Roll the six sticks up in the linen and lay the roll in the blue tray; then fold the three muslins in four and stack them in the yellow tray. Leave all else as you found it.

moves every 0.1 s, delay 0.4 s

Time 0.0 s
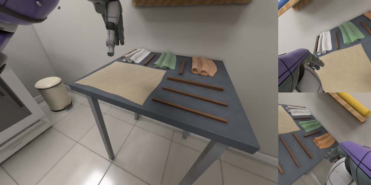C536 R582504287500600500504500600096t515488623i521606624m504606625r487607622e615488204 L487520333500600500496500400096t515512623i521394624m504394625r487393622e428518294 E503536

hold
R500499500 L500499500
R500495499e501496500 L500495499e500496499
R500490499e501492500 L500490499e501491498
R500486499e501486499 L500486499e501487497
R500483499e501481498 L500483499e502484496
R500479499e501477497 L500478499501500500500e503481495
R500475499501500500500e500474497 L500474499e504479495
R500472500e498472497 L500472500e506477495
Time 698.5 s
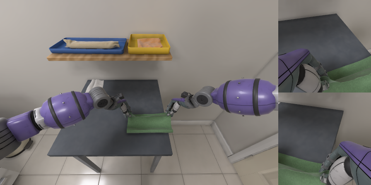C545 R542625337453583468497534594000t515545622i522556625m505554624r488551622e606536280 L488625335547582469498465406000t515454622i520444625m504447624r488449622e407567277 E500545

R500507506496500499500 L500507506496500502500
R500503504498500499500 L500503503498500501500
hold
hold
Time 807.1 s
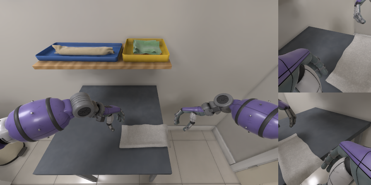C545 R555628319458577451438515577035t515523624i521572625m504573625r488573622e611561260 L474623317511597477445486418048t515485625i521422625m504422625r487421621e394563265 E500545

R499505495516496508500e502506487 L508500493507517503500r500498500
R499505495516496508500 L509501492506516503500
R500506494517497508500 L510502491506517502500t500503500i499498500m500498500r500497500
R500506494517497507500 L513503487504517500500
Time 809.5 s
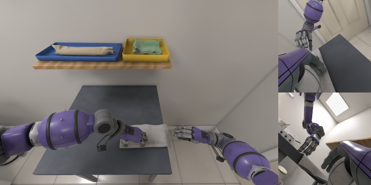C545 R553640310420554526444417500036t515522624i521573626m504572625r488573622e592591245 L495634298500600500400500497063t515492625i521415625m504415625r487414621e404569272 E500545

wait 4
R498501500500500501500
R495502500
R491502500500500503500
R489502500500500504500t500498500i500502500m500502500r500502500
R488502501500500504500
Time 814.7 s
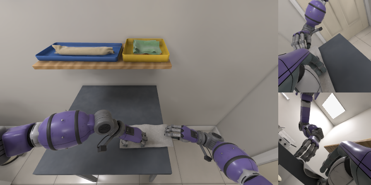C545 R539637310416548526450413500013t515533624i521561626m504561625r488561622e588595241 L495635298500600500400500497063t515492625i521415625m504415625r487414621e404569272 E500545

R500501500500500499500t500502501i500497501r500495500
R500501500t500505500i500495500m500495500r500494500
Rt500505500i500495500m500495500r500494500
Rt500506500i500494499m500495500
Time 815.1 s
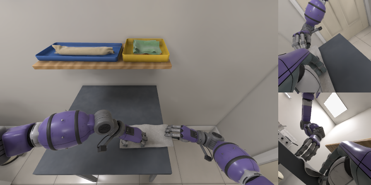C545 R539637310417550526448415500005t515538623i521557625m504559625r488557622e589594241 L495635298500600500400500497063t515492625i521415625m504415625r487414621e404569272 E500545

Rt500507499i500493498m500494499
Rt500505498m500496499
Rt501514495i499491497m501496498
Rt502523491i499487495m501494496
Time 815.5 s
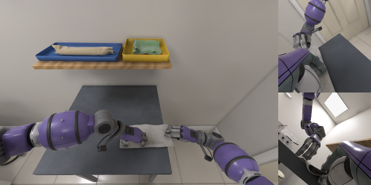C545 R539637310418551526447415500000t515539625i521554626m504554626r488550622e589594241 L495635298500600500400500497063t515492625i521415625m504415625r487414621e404569272 E500545

Rt503528488i498484493m501492495
Rm500492496
hold
Rt504527489
hold
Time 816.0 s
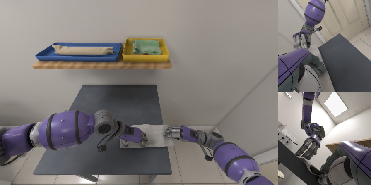C545 R539637310418551526447415500000t515539625i522552626m504552626r488547622e589594241 L495635298500600500400500497063t515492625i521415625m504415625r487414621e404569272 E500545

R500499500500500499500
R499498500
R498496500500500498500
R497493501500500497500
R496491501500500496500
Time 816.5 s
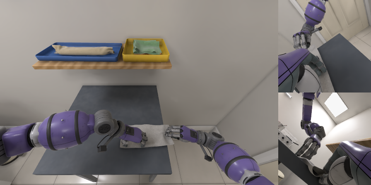C545 R539637310418551526447415500000t513540625i517553626m503551625r488547622e589594241 L495635298500600500400500497063t515492625i521415625m504414625r487414621e404569272 E500545

R495490501500500496500
R494490500500500495500
R492489500500500494500
R491489500500500494500e512491495
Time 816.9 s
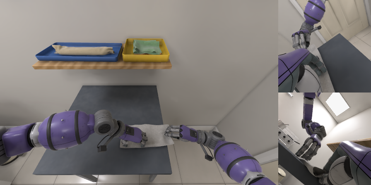C545 R538636310420553526445417500000t513540625i517553626m503551625r488547622e591594239 L495635298500600500400500497063t515492625i521415625m504414625r487414621e404569272 E500545

R491489499500500494500
R492488500500500494500
R492489500500500494500
R492489500501500494500
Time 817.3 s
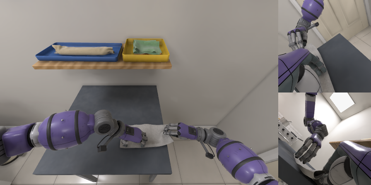C545 R536632310424559526439421500000t513540625i517553626m503551625r488547622e594592236 L495635298500600500400500497063t515492625i521415625m504414625r487414621e404569272 E500545

R494491500501500495500
R496494500
R498498500500500499500
hold
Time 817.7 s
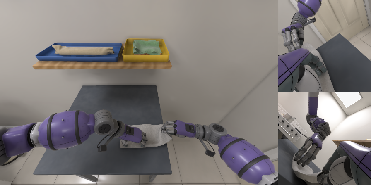C545 R532628310429565525433426500000t513540625i517553626m503551625r488547622e599588235 L495635298500600500400500497063t515492625i521415625m504414625r487414621e404569272 E500545

R500500500
hold
R500499500 L500499500
R499499500500500499500 L499495500
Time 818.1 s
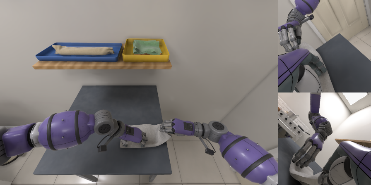C545 R530625310433569526428430500000t513540625i517553626m503551625r488547622e601587235 L495635298500600500400500497063t515492625i521415625m504414625r487414621e404569272 E500545

R498498500500500498500 L498490500
R497496500500500497500 L497486500
R497495500500500497500 L494484501500499499500
R496495500500500497500 L488484502500496499500
R496495500500500496500 L482485503500493498500
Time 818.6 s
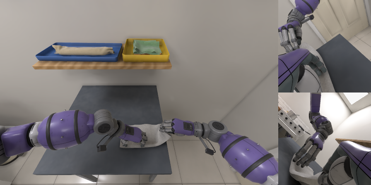C545 R530625310434570526427431500000t513540625i517553626m503551625r488547622e601586235 L494634298500600500400500497063t515492625i521415625m504414625r487414621e404569272 E500545

R494494500500500495500 L476488505501489497500
R492493499500500493500 L472489506501487496500
R490493499500500491500 L470489506501487495500
R490492500500500490500 L470489506501486495500
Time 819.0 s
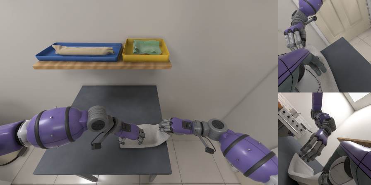C545 R529623310437573526425434500000t513540625i517553626m503551625r488547622e602585235 L491628298502600500400502493063t515492625i521415625m504414625r487414621e400566270 E500545

R489492500500500490500 L470490506501486495500
R489491500500500489500e509484515 L470490507501486496500
R488491499500500489500e508484517 L471491506501487496500
R488492499500500489500 L473493505502488496500t500498500i500502500m500501500r500502500
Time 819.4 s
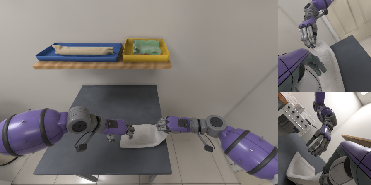C545 R525621310445580526418443500000t513540625i517553626m503551625r488547622e605582237 L479623301508600503403508475063t515492625i521415625m504414625r487414621e391560261 E500545

R488494499500500490500 L475496504502488497500t500493500i500504500m500502500
R488495500500500490500 L476496504502488498500t500498500i500501500m500501500
R487497499500500490500 L476496504502488498500
R487498500500500490500 L476497504502488497500t499500500i500501500r500503500
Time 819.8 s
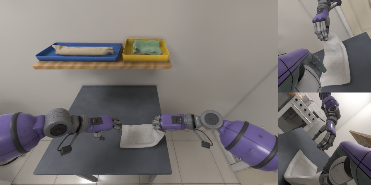C545 R521618310458587526410457500000t513540625i517553626m503551625r488547622e609576244 L467619303513599506411514457063t515492625i521415625m504414625r487414621e383554251 E500545

R487498499500500491500 L476497504502488497500t500494500i500504500m500502500
R487498500500500491500 L476497505502488498500t500499500i500502500r500502500
R487498500500500491500 L476497504502488498500t500496500i500503500m500502500
R487498500500500490500 L478497504502489498500t500490499i500506500m500504500r500502500
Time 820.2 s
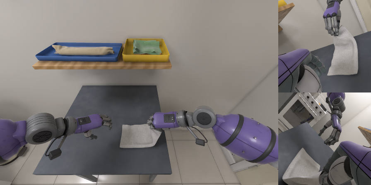C545 R516616310472592526404471500000t513540625i517553626m503551626r488547622e608573250 L457617305515598512420519442058t515489625i521416625m504416625r487415621e378548243 E500545

R487498499500500490500 L482498503502491498500t500501500i501500500m501500500
R487498500500500490500 L488499502501494499500t500503500i500499500m500502500
R487500500500500490500 Li500498500
R486503500500500490500
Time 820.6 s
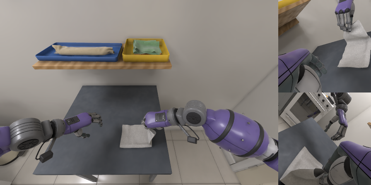C545 R512616310483595526402482500000t513540625i517552626m503551626r488547622e603575256 L449615307516597517431523432053t515486625i521419625m504417625r487418621e376542236 E500545

R484506500500500489500
R484507500500500489500
R484507499500500489500
R484507499501500489500
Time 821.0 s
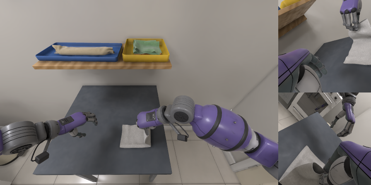C545 R507615310498597526400498500000t513540625i517552626m503551626r488547622e596577263 L443615308516597519438525426050t515485624i521421625m504420625r487420621e375540234 E500545

R484508499501500489500
R484509500500500490500
R485509500500500490500
R487509500500500490500
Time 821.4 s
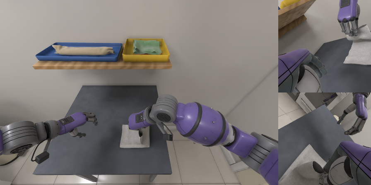C545 R501618310514596526401514500000t513540625i517552626m503551626r488547622e586580271 L444615308516597519438525426050t515486624i521421625m504420625r487420621e375540234 E500545

R489510499500500491500
R489511500500500492500
R490511500500500492500
R490510500500500492500
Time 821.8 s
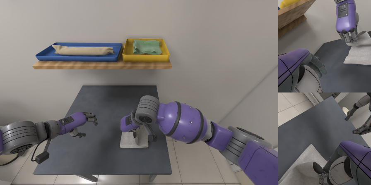C545 R495622310528592526404529500000t513540625i517552626m503551626r488547622e575581277 L444615308516597519438525426050t515486624i521421625m504420625r487420621e375540234 E500545

R490510500500499492500
R490509500500499493500
R492508499500500494500
R495505500501500496500
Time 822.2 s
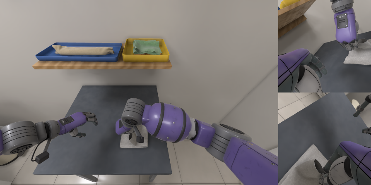C545 R491626310539588525409540500000t513540625i517552626m503551626r488547622e565582280 L443615308516597519438525426050t515486624i521421625m504420625r487420621e375540234 E500545

hold
R500500500500500500500
hold
R500500499
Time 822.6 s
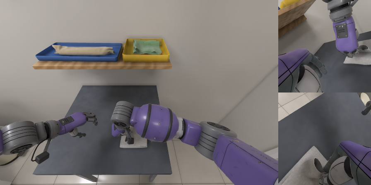C545 R488629310547585526413548500000t513540625i517552626m503551626r488547622e557582282 L444615308516597519438525426050t515486624i521421625m504420625r487420621e375540234 E500545

hold
R499501500500500499500
R498502500500500498500
R497502500499500496500e491496505
R496503500499501494500
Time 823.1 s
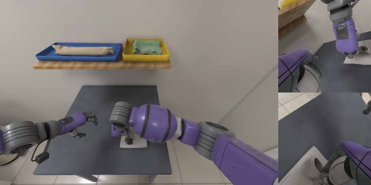C545 R488630310548584526413550500000t513540625i517552626m503551626r488547622e556582282 L443615308516597519438525426050t515486624i521421625m504420625r487420621e375540234 E500545

R495504500499501493500
R495505500498501493500
R495504500498501493500
R495504499499501493500
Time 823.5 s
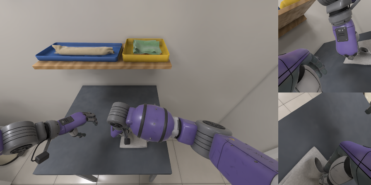C545 R487631310552582525415553500000t513540625i517552626m503551626r488547622e554581283 L443615308516597519438525426050t515486624i521421625m504420625r487420621e375540234 E500545

R495504499499501493500
R496503500499501495500
R498501500500501497500
R499501500
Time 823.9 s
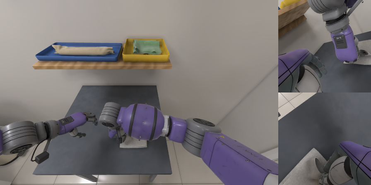C545 R485632309560577522421562500000t513540625i517552626m503551626r488547622e547580284 L444615308516597519438525426050t515486624i521421625m504420625r487420621e375540234 E500545

hold
hold
hold
hold
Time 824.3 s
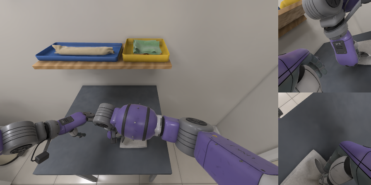C545 R484633309565573521425567500000t513540625i517552626m503551626r488547622e541579284 L444615308516597519438525426050t515486624i521421625m504420625r487420621e375540234 E500545

hold
R503498500t504524490i503485494m501494497r499501500
R505496500t503511495i503494497m501501498r499507500
R504496500t502497498i503508500m501508499r500509500
Rt500491500i501509500m501509500r500512500
Rt501490501i501509500m500508501
Rt500493501i500504500m500504501r500506500
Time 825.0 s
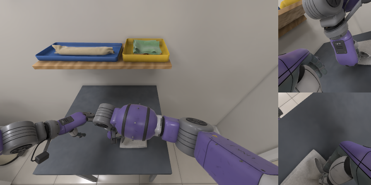C545 R485633309565573521426567501000t514541625i520552626m503551626r487548622e542579284 L444615308516597519438525426050t515486624i521421625m504420625r487420621e375540234 E500545

Rt500498500i500501500m500501500
R499500500
R495500500i500499500
R491501500
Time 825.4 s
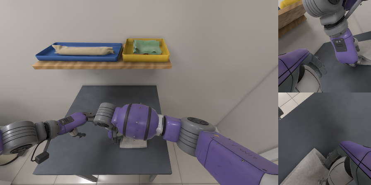C545 R485632309565573521425567501014t515533625i521562626m504561625r487560622e543579284 L444615308516597519438525426050t515486624i521421625m504420625r487420621e375540234 E500545

R488501500e488495502
R487500500e488493503
R487500500e488492504
R488501500e489493503 L500500500
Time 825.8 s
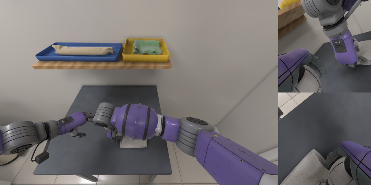C545 R484632309565573521426567501014t515532624i521561626m504561625r487562622e542579284 L443615308516597519438525426050t515486624i521421625m504420625r487420621e375540234 E500545

R488501500e489493503
R488500500e489493503
R488500500e488493503
R488500500e488493501
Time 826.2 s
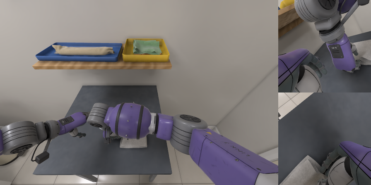C545 R479632309566573521426567501014t515532624i521561626m504561625r487562622e537577285 L444615308516597519438525426050t515486624i521421625m504420625r487420621e375540234 E500545

R488501500e488495500
R489500500500500501500
R493493501500499506500
R497484503501499511500
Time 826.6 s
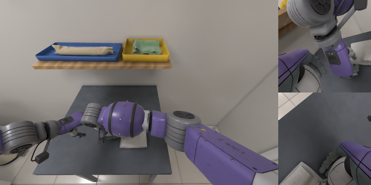C545 R475632309566573521426567501014t515532624i521561626m504561625r487562622e532573287 L443615308516597519438525426050t515486624i521421625m504420625r487420621e375540234 E500545

R500480504502499513500e526494510
R499479505502499514500e526489512
R498479505502499514500e526491509 Li502502500
R498480504502499513500
